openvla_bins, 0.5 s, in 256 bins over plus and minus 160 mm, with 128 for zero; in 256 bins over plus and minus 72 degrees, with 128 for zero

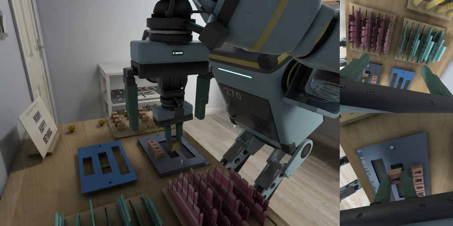R 13 90 672, 4 91 41, -91 21 -36, 23. L -1 6 362, -2 93 37, -91 14 -39, 110. Base. Camera 398, 3 -92 -38

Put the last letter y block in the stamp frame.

128 136 131 128 128 128 28 128 128 128 128 128 128 255 128 128 128
